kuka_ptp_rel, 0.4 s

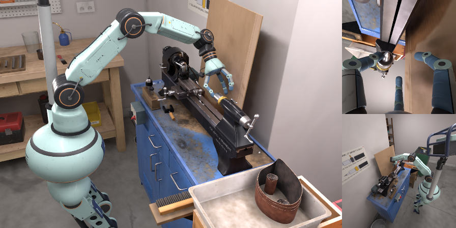R joints 0 38 71 -45 66 29, 628 -159 1117, 11 -66 -75, 97 -9 21, 77, tips 0 -48 146, 40 24 146, -39 23 147. Torso joints 312. Base. Camera -51 -1218 1755, 32 79 -52, 93 -38 0

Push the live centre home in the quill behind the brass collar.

PTP_REL {A1 -1.19, A2 -0.34, A3 0.65, A4 -0.16, A5 0.65, A6 1.12}
GRIP(73.5)
SET_thumb({thumb_x 0.0, thumb_y 2.3, thumb_z 0.2})
SET_base({forward 0.0, left -0.5, turn_left -0.15})
